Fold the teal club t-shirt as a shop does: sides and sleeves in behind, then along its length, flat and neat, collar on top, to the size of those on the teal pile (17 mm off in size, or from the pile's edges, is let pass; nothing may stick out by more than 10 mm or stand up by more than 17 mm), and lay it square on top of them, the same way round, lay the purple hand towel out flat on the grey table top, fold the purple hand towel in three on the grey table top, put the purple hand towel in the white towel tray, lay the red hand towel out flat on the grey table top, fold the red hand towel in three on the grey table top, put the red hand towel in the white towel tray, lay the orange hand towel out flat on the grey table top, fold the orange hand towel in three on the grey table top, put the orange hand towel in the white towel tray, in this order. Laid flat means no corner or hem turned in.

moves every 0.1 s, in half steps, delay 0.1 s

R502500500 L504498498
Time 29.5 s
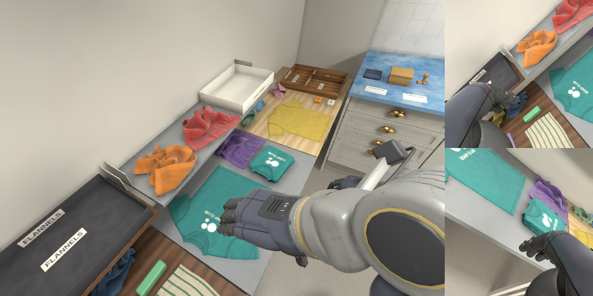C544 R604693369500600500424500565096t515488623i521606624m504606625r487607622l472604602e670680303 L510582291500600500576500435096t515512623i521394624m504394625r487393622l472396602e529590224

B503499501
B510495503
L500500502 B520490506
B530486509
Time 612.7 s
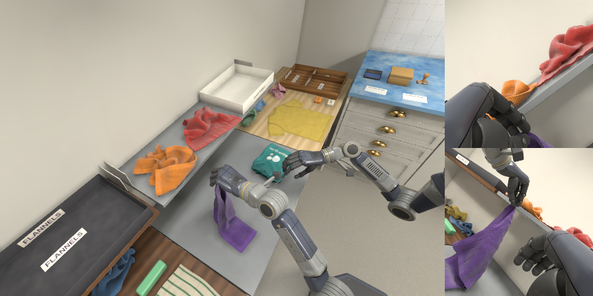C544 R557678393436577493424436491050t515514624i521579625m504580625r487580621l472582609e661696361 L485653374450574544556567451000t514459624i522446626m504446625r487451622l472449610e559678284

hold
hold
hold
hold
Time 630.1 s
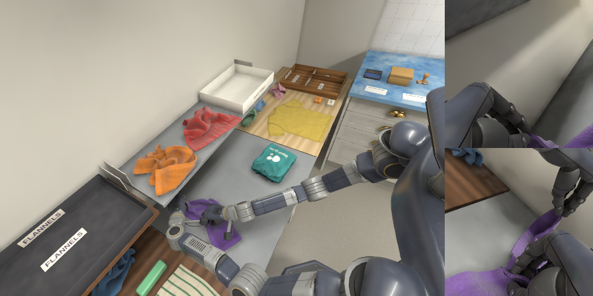C544 R467732370478597509410476535010t516536623i520560625m504562624r487558622l472559610e579686379 L437712388489582556516557420000t514459625i522447626m504447625r487453622l472451610e504671293

hold
Ri501501500r500499500
Rt500498501m500500501
Rt500499500
R504500500t500502500i500498500m500499500
R506500498t500504499i499497499
R506500498t501509498i499494499m500497499
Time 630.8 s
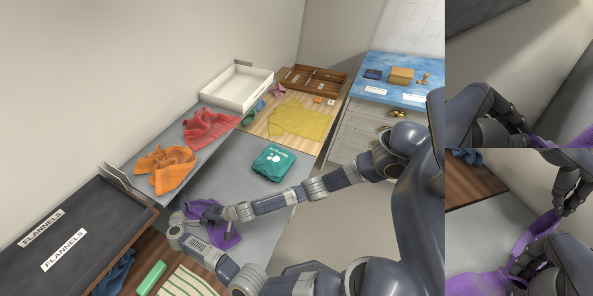C544 R467732370478597509410476535008t515537623i521560625m504561625r487557622l472559609e579686379 L437712388489582556516557420000t514459625i522447626m504447625r487453622l472451610e504671293

R506500500500500498500t501513496i499493498m500496499r500499500l500499500
R506500500t501513496i500492498m500496499
R504500500498500498500t501513495i500492497m501496498r500498500l500498500
Ri500491497m501496498r500497499
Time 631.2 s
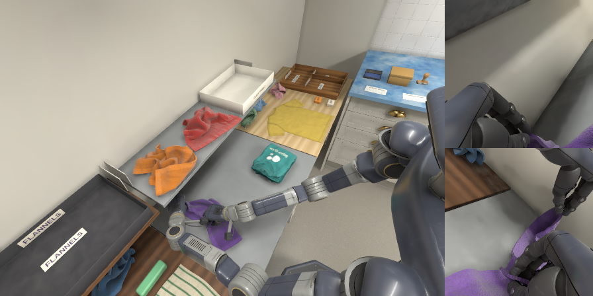C544 R468733370479598508409478535004t516540623i521559625m504559625r487557622l472558610e579686379 L437712388489582556516557420000t514459625i522447626m504447625r487453622l472451610e504671293

R504500500
R504500500500500498500m500496499
hold
hold
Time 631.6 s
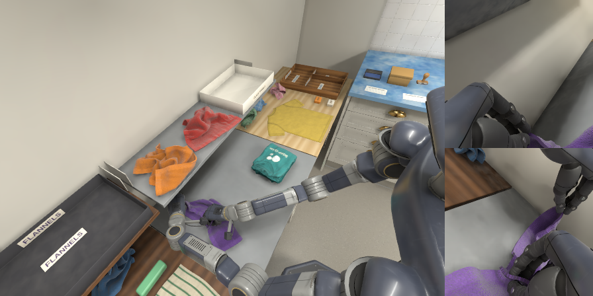C544 R468733370481598508409479535003t516540623i521559625m504559625r487555622l472556609e579686379 L437712388489582556516557420000t514459625i522447626m504447625r487453622l472451610e504671293

Rl500499500
Rt501513495
Ri499490497
Rm500496499
hold
Rr500498500
Rm500496498
R502498500
R504494500500498504500
R506488502502496506500
R506480504502496508500
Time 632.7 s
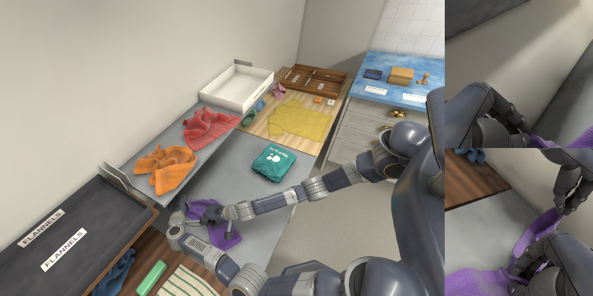C544 R468732370479597508409478534003t516540623i520559625m504558625r487554622l472556609e580686379 L437712388489582556516557420000t514459625i522447626m504447625r487453622l472451610e504671293

R506472506502498508500
R508466508502498506500
R508462510504496506500
R508460510504496506500
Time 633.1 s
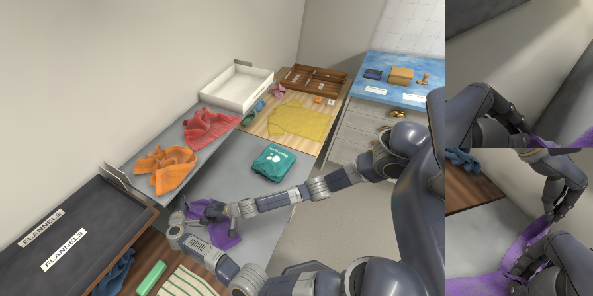C544 R469726372474596509409472532003t516540623i520559625m504558625r487554622l472556609e584688380 L437712388489582556516557420000t514459625i522447626m504447625r487453622l472451610e504671293

R508466508502498506500
hold
hold
hold
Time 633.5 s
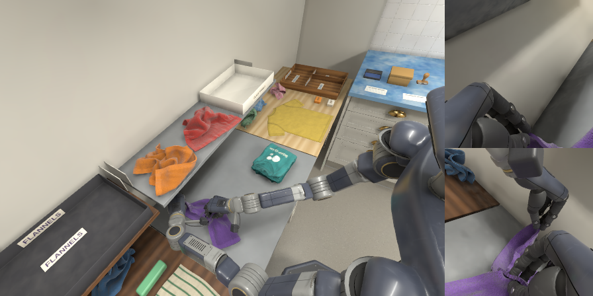C544 R470721373471595510410469530003t516541623i520559625m504558625r487554622l472556609e585689381 L437712388489582556516557420000t514459625i522447626m504447625r487453622l472451610e504671293

hold
hold
hold
R502496498
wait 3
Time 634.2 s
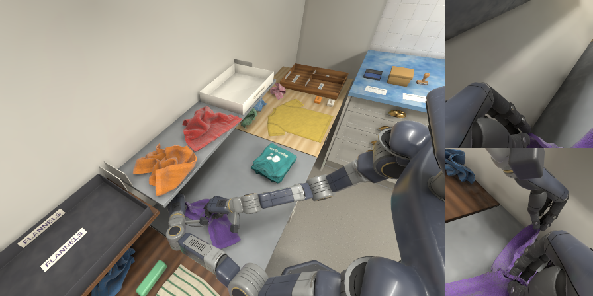C544 R470720373471595510410469530003t516541623i520559625m504558625r487554622l472556609e585688381 L437712388489582556516557420000t514459625i522447626m504447625r487453622l472451610e504671293

hold
R500514498498500498500 L498500496500504500500
R496530496498500494500 L494502494500508500500
R496536496498502494500 L494502496500512500500
R496532496498502494500 L498500496500512500500
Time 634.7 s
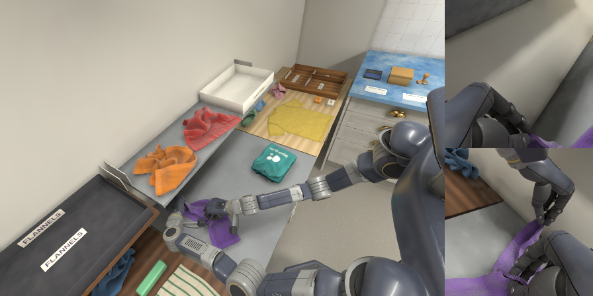C544 R469726372474596509409472531003t516541623i520559625m504558625r487554622l472556609e583688380 L435713388492582557512557419000t514459625i521447626m504447625r487453622l472451610e501665297

R498530496498500494500
R500522496498500494500 L506496498500502500500
R500512496
hold
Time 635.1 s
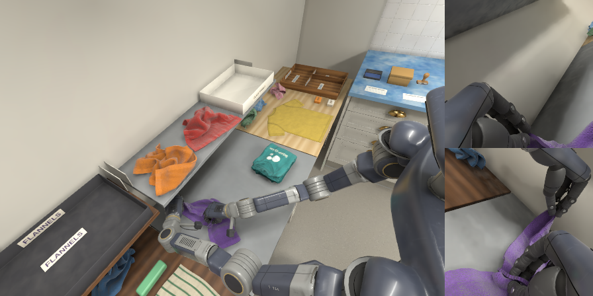C544 R468731371478597508408477532003t516540623i520559625m504558624r487554622l472556609e581687379 L435713388494582557509557419000t514459625i521447626m504447625r487453622l472451610e500661300

hold
hold
L504496498
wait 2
R504502500498502498500
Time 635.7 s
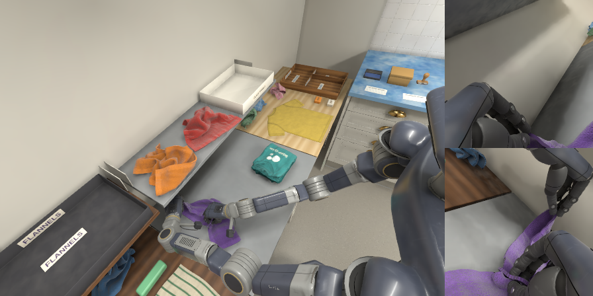C544 R468731371478597508408477532003t516540623i520559625m504558624r487554622l472556609e581687379 L435713388494582557509557419000t514459625i521447626m504447625r487453622l472451610e500661300

R502506500
R502506500498500498500
R502506500500500496500
hold
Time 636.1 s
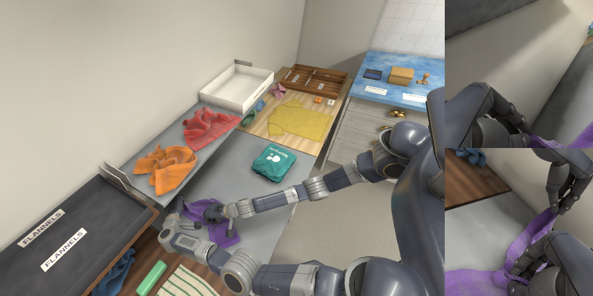C544 R468732371480598507408478532003t516541623i520559625m504558624r487553621l472556609e580686379 L435713388494582557509557419000t514459625i521447626m504447625r487453622l472451610e500661300

R504504500
R506504500t501509497i500492497m500497499r500501500l500501500
R506504498t500499500i500498499m500501500r500505500l500505500
R508504498t499493502i501502500m500503501r500507500l500506500
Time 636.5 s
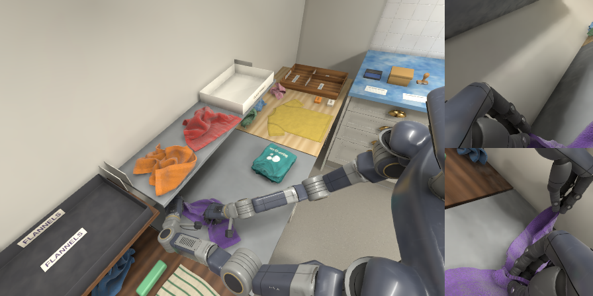C544 R469732371480598507408479532003t516540623i521559625m504558624r487554621l472556609e580686379 L435713387494582557509557419000t514459625i521447626m504447625r487453622l472451610e500661300

R508504498t499490502i500504500m500505501r501509500l501507500
R508504498t499489502i500504500m500505501r501508500l501506500
R508504498t499489501i500503500m500505500r501507500
R508504498t499488501i500503500m500504500r500506500l500504500
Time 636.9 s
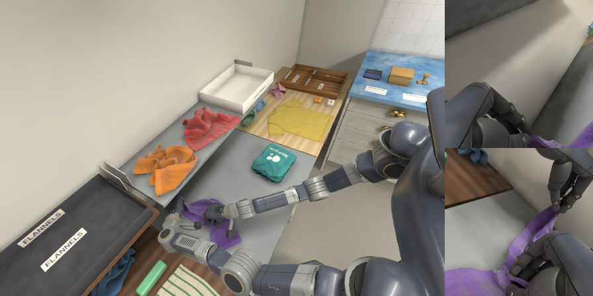C544 R469732371480598507408479532014t515534624i521563625m504563625r488564621l473565610e581687379 L435713387494582557509557419000t514459625i521447626m504447625r487453622l472451610e500661300

R508504500t499488501i500503500r500503500l500504500
R508504500t500487501i500503500m500502500l500504500
Rt500488501
hold
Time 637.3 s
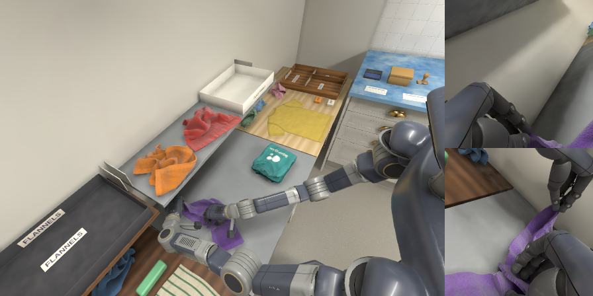C544 R470732371480598507408479532024t515527624i521567625m504567625r488568621l473569610e581687379 L435713387494582557509557419000t514459625i521447626m504447625r487453622l472451610e500661300

R504506500498500498500t500495501r499498500l500498500
R504504502494496490500t501504500i500497500m500498500r499494500l500494500
R502504504490492482500t501512498i500494499m500497499
R498502506488492480500t502517496i500491498m500495499
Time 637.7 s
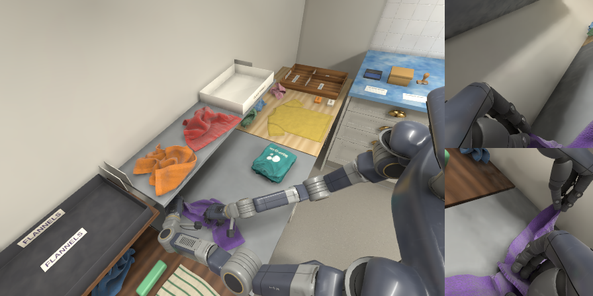C544 R470732371485599504406485531023t515528624i521566625m504566625r487564621l473566610e579685380 L435713387494582557509557419000t514459625i521447626m504447625r487453622l472451610e500661300

R496498506486492480500i500492498m500496499r500497500l500497500
R496494504486490478500t500507499i500496499r500497500l500497500
R496492504488490480500t500501500i500498500r500497501l500497500
R500494502492494488500t499498501i500499500r500497500l500497500
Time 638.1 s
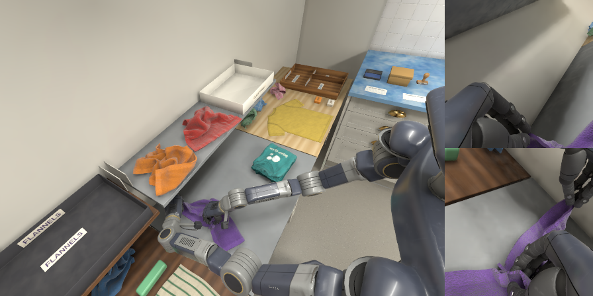C544 R470732372502600494403503525007t516539622i521560624m504562624r487560621l473562610e571679382 L435713388494582557509557419000t514459625i521447626m504447625r487453622l472451610e500661300

R502496500t499497501m500499501
Rt499497501i499500500
Rt499497501r501498500l500499500
Ri500500501l500499500
Rt500498501
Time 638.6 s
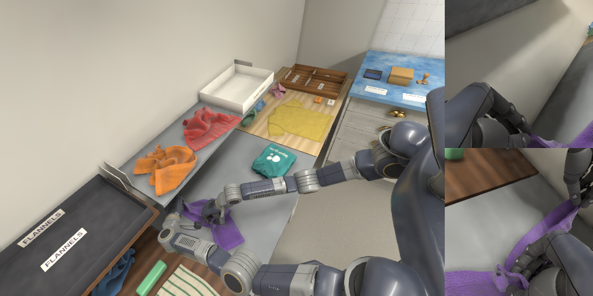C544 R470732372505599491403507523012t516533624i521560625m504561625r488556622l472558610e571678383 L435713388494582557509557419000t514459625i521447626m504447625r487453622l472451610e500661300

Rl500499500
Rm500499500r500498500l500498500
hold
R502496500i500501500m501500500r500501500l500501500
R502492500t499499500i500502500m500502500r500505500l500505500
R500490500t499498500r500507500l500506500
R500492502t500499500m500501500r500505500l500505500
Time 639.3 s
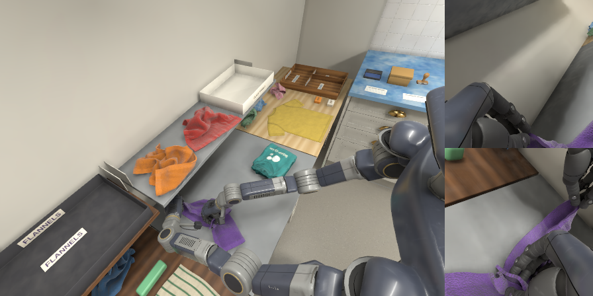C544 R469731372505599491403507523015t515532624i521562625m504562625r488560622l472561610e570678383 L435713388494582557509557419000t514459625i521447626m504447625r487453622l472451610e500661300

hold
R500498500t500501500r500498500l500499500
Rt500507499i500496499m500499500r500494500l500495500
R500498500t501513496i500493498m500497499
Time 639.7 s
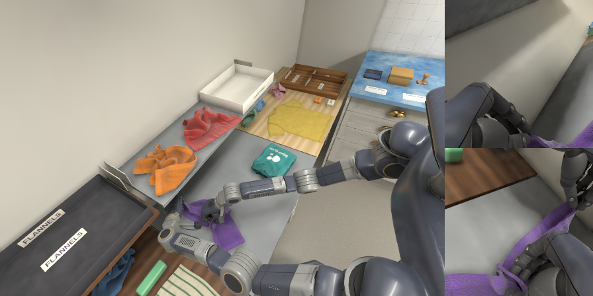C544 R469730372505599491403507523015t515532624i521562625m504562625r488561622l472563610e570678383 L435713388494582557509557419000t514459625i521447626m504447625r487453622l472451610e500661300

R500500502t502517494i500491497m500496498
Rm500496499l500498500
R500498500t501511496
hold
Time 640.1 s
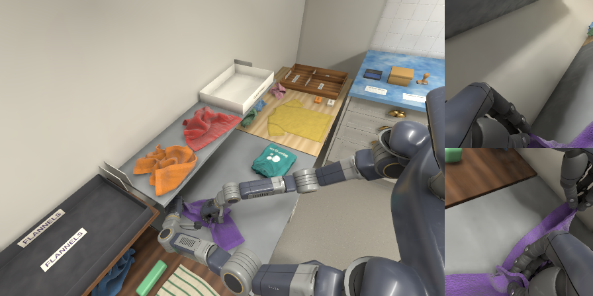C544 R468730372505599491403507523005t516539622i521558624m504559624r488556622l472558610e569677383 L435713388494582557509557419000t514459625i521447626m504447625r487453622l472451610e500661300

Rt501511496i499493498r500499500
hold
R502498500m500497499
Rt501512496i500492498r500499500l500499500
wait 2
Rt501513495i499492497m500496499r500499500l500499500
Ri499491497
hold
Rr500499500
R504496502502502506500l500499500
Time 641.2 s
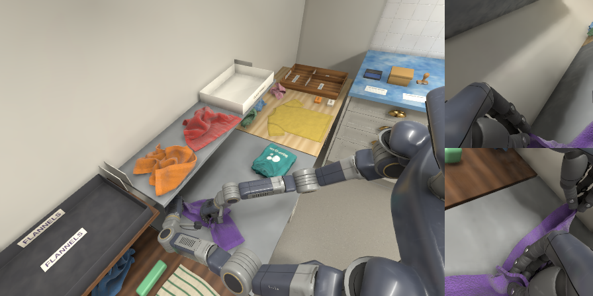C544 R468730372505599491403507523004t515539623i521558625m504558625r488554622l472556610e569677382 L435713388494582557509557419000t514459625i521447626m504447625r487453622l472451610e500661300

R506492502506502512500
R508486504506502512500
R510478506506502512500
R512472508506502512500
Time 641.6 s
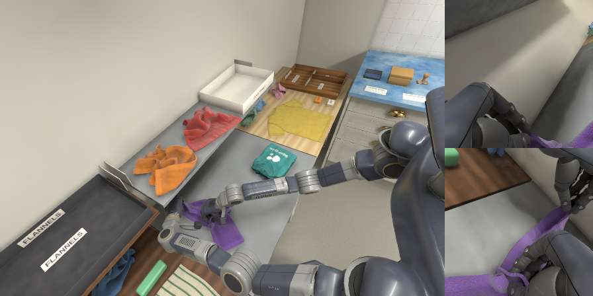C544 R469728373498600495403499525004t515539623i521558625m504558625r488553622l472555610e574681383 L435713388494582557509557419000t514459625i521447626m504447625r487453622l472451610e500661300

R512468508506502514500e522512510
R512464510506502514500
R514464510506502512500
R510476506
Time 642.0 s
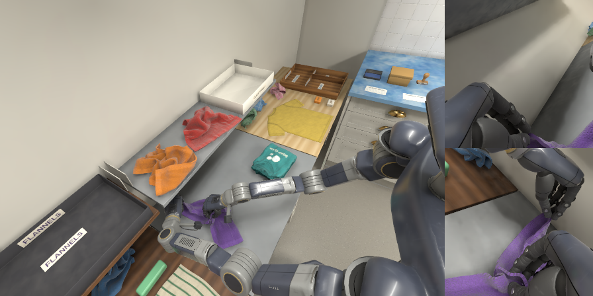C544 R471720375486599500404487526003t515540623i521558625m504558625r488553622l472555610e580684385 L435713388494582557509557419000t514459625i521447626m504447625r487453622l472451610e500661300

hold
hold
hold
hold
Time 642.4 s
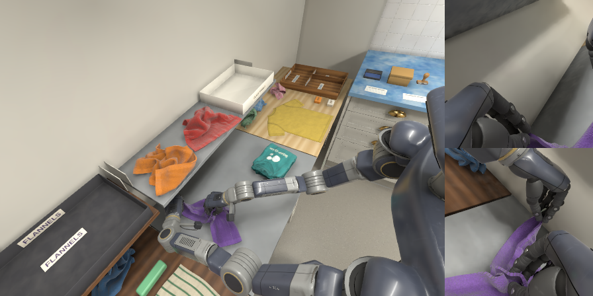C544 R471719376486599500405486526003t515540623i521558625m504558625r488553622l472555610e580684385 L435713388494582557509557419000t514459625i521447626m504447625r487453622l472451610e500661300

R500518496500502502500
R498536494500502504500
R496540494502502504500
R496536494502502506500
